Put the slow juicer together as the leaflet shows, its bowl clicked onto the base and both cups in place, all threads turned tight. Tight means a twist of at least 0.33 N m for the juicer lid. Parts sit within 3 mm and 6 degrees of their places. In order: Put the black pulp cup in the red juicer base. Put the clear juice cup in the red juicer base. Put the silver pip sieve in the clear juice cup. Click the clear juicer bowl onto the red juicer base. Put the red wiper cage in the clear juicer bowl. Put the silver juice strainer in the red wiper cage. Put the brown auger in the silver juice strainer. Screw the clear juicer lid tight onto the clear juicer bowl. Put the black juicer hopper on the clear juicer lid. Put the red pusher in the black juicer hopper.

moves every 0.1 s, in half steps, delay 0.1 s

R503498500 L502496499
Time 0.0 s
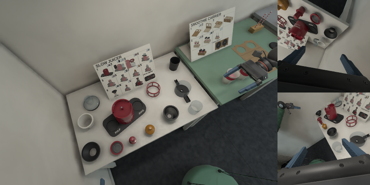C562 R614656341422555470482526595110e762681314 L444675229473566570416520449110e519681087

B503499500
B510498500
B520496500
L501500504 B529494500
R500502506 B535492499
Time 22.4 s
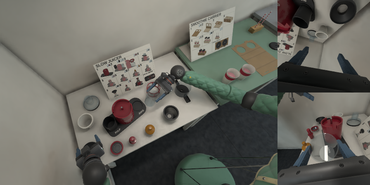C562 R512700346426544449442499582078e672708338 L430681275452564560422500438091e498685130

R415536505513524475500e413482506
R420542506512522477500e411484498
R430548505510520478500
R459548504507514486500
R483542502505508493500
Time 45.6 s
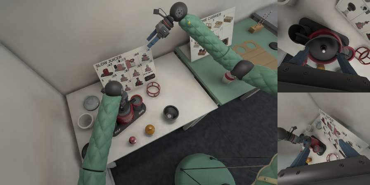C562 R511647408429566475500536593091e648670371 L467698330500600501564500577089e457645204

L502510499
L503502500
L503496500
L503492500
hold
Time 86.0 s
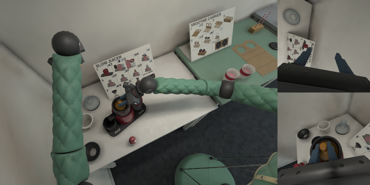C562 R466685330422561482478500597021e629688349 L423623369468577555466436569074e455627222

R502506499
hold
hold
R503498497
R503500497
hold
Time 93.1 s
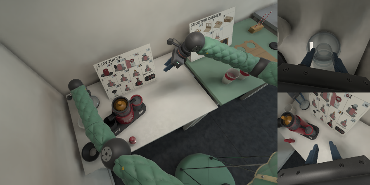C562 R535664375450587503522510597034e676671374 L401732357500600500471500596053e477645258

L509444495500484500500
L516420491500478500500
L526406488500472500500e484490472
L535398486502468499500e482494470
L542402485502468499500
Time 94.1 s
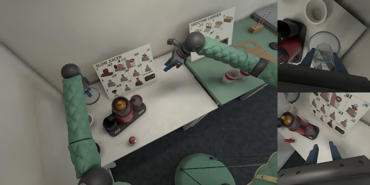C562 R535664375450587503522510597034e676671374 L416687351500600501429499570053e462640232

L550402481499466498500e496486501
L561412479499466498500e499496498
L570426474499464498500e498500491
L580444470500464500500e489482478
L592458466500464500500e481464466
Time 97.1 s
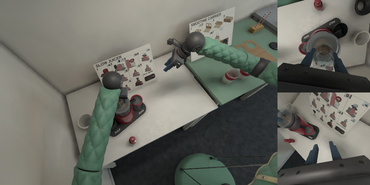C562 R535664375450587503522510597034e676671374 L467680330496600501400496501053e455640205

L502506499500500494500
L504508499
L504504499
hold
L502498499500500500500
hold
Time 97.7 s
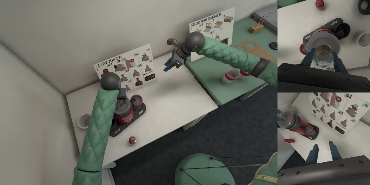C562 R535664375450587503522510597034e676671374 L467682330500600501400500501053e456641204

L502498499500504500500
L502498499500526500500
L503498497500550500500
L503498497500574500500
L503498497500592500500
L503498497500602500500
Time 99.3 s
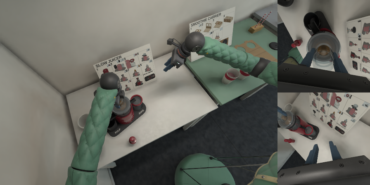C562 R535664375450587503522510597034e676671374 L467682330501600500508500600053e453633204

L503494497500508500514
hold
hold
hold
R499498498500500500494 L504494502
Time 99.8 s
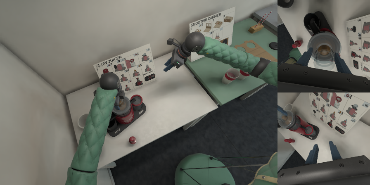C562 R535663375450587503522510597034e676671374 L467682330501600500510500599066e453632204

R486496483500498503500 L504476502
R471494464501494504500 L503454500
R453494440500492506500 L503434497
R436492423501490507494 L502422499501500502500
R431492420502490509500 L488418505501498504500
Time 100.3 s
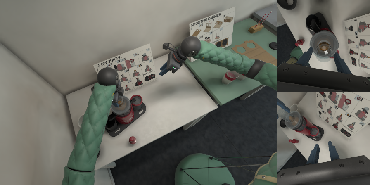C562 R526663366447585500518510598022e669673373 L467671330501600500511500599066e452629204

R431490420502490509500 L474420512504498507500
R433492420501490507500e423518472 L460430521506496510500
R433492420499490508500 L448440526507494515500
R430494416501488510500 L443440528509494516500
R433494420502490509500 L443442526509494516500
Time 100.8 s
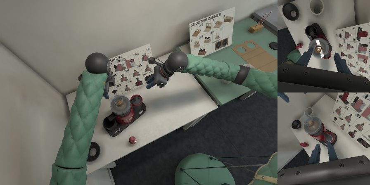C562 R506662343441581496507510599022e649677367 L456653335492600505508495600066e451621207

R434498417502490509500 L446444523509494516500
R433502420499488508500 L450444519507496515500
R433506420499488508500 L456446517507496515500
R433512420501490510500e437516454 L458446515509494513500
R435520419501490510500e440520449 L454444514507494515500
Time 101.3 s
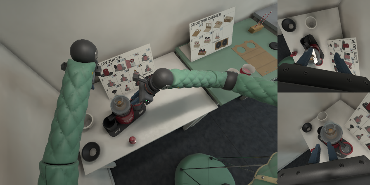C562 R486663321436576490496509599022e631678358 L441638341478597512504489599066e450613211

R436526423502488509500e445516452 L450436512507494515500
R437530425502488509500 L448432513507494515500
R440538425501488510500 L445430513507494518500
R443544428501490510500 L458444510506494513500
R444550429501490510500 L473456505505496509500
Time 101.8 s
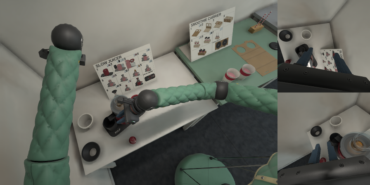C562 R467673300431571484484507598022e617683345 L426622344464592517500482598066e450605213

R445554434501490510500 L487476503502498506500
R447560435502488509500
R449566438501490507500
R450570440499490508500
R453570440501490510500
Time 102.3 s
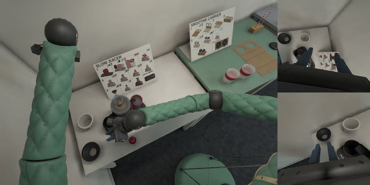C562 R452690281428566477474505596022e608687332 L423618345461590517499481598066e450603214

R455570441502490509500
R454566444501490507500
R452568441499490508500
R451570447501492507500 L504496499
R454566453502492506500
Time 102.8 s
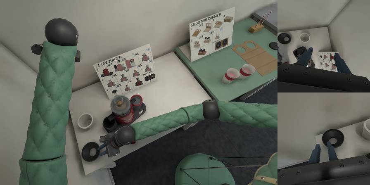C562 R437711265426560471464501593022e600691318 L423618345461590517499481598066e450603214

R463552466
R475536480500498503500
R488516492
R499502498
hold
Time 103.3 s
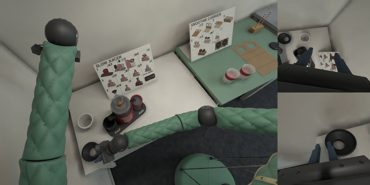C562 R429722258425559468461500592022e593690309 L423618345461590517499481598066e450603214

hold
hold
hold
R503496497
R503494497
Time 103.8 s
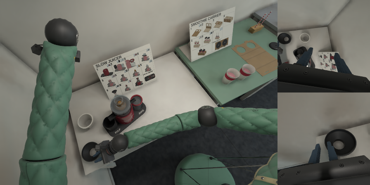C562 R429722259425559469461500592022e593690309 L423618345461590517499481598066e450603214

hold
hold
hold
L504496499
Re482474516
Re475460532
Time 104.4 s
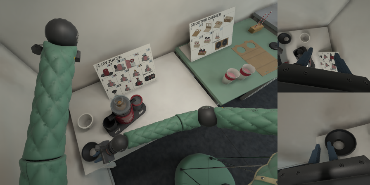C562 R429722258425559468461500592022e593690309 L423618345461590517499481598066e450603214

Re473456534
Re475454529
R503494497e474452528
R499502496e468454518
R488514495e463460497
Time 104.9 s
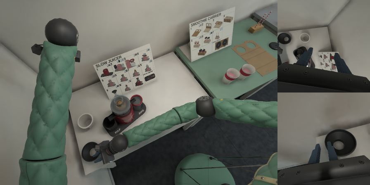C562 R429722258425559469461500592022e589680319 L423618345461590517499481598066e450603214

R479524491e462474472
R477528488e463486458
R480528489500502500500e468490457
R487520491e472490461
R493510495500500500500e478492469
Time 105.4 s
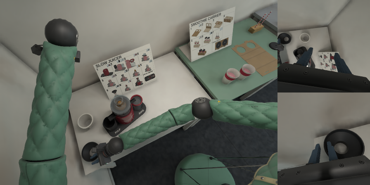C562 R422729256425559469462500592022e582675315 L423618345461590517499481598066e450603214

R500502497
hold
hold
R506496498500500500478
hold
hold
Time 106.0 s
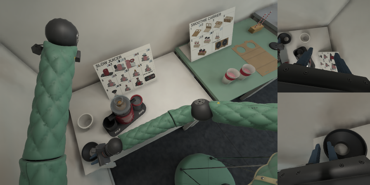C562 R421731256425559469462500592022e581675313 L423618345461590517499481598066e450603214

hold
hold
hold
R504476499499502498500
R505450503497504500500
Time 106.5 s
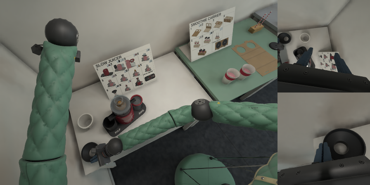C562 R421731256425559469462500592002e581675313 L423618345461590517499481598066e450603214

R516428515498506501500
R526416527498506501500
R535412541498506501500
R541412547498508501500
R539416548498508501500e522482553
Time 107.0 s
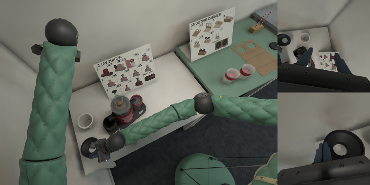C562 R426712262423558472467501594002e587674323 L423618345461590517499481598066e450603214

R538414550497508500500
R538416550497508500500
R539416548498508501500
R540414550497506503500 L504496499
R539416548497506503500
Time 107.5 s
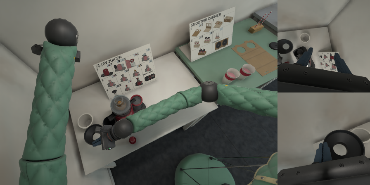C562 R436690276421557478475503597002e595670338 L423618345461590517499481598066e450603214

R540416550498508501500
R540414550498508501500e518468542
R539416548498508501500e517466541
R539414551497508500500e517468538
R540414550497508500500e516470537
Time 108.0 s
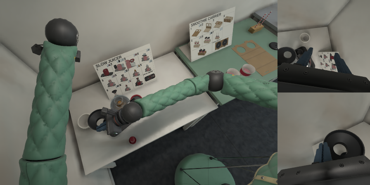C562 R446667290419556482482505598002e603664351 L423618345461590517499481598066e450603214

R540416550498508501500e517470535
R537428555498512501500e519474531
R535438562500518500500
R537468564507524499500
R534492558513526497500
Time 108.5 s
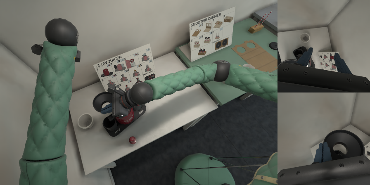C562 R456647306417555491494507600002e610657362 L423618345461590517499481598066e450603214

R534512542519522494500
R530522522520514493500
R520532511515508495500
R512536505
R507524502
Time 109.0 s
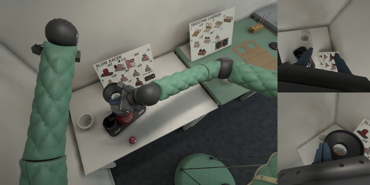C562 R464651316420558513510492599002e615656365 L423618345461590517499481598066e450603214

hold
R503498497
R503498497503500500500
hold
R504496499500500500500
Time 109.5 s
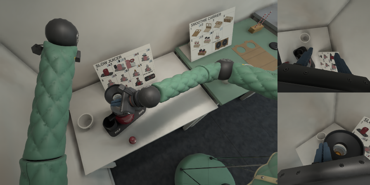C562 R464655316420558514510491599002e616658364 L423618345461590517499481598066e450603214

hold
R503498500
R503506500
R504516502
R504522502
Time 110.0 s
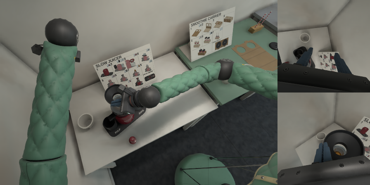C562 R464655316420559514510491599002e616659364 L423618345461590517499481598066e450603214

R503522500
R503520497
R503518497
hold
hold
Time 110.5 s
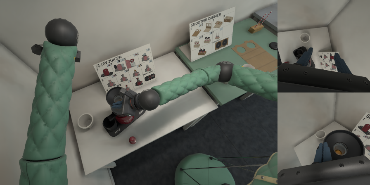C562 R464662317420559514510491599002e618662363 L423618345461590517499481598066e450603214

hold
R503498500500500500516
hold
hold
hold
hold
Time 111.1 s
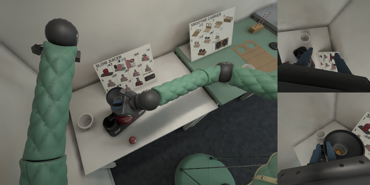C562 R464663317420559514510491599018e618663363 L423618345461590517499481598066e450603214

hold
R513486497
R527468495e505486512
R545456488498498501534
R561452476497496500500
R574462460499492498500
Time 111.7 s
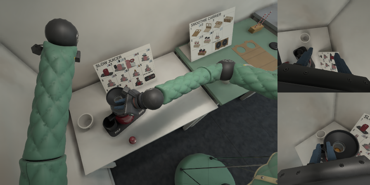C562 R469657315420558513510492599018e620661365 L423618345461590517499481598066e450603214

R581480441499486498500
R575516437496482498500e542520509
R562554446494482500500e549534502
R547582459496482498500
R533598468496482498500
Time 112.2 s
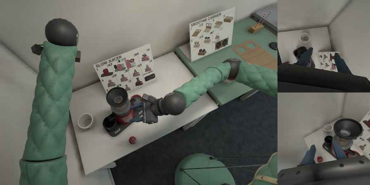C562 R489658302419559501497494600052e631664369 L423618345461590517499481598066e450603214

R527602476497482500500
R524602479497484500500e546534492
R524602479496484498500e542528493
R524600479496484498500e537528491
R517600480497486500500e528526489
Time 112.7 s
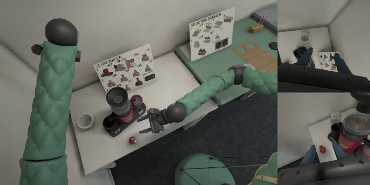C562 R496687295421560486481498598052e645676366 L423618345461590517499481598066e450603214

R507600478497486500500e514522485
R496582480497490500500e498516486
R484556485497494500500
R484532487
R492510494
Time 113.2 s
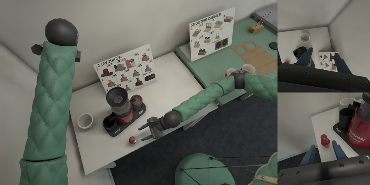C562 R496711290423560476471501596052e649683362 L423618345461590517499481598066e450603214

hold
hold
hold
hold
R489506496501500502500
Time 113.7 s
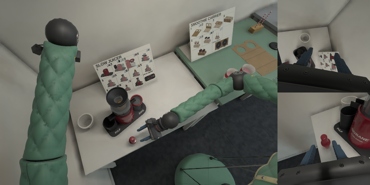C562 R494713289424560476471501596052e648683361 L423618345461590517499481598066e450603214

R475518493
R467526489
R463528487
R464528489e456500483
R468524488
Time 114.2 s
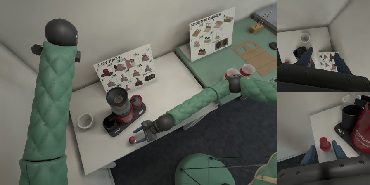C562 R487719287423560476470500596052e642686356 L423618345461590517499481598066e450603214

R477518491
R485510492
R495504497
hold
hold
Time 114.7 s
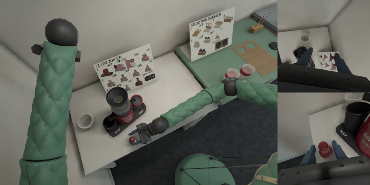C562 R481724285423560476471500596052e637687353 L423618345461590517499481598066e450603214

R503496500500498500472
hold
hold
hold
R502498499501500502495
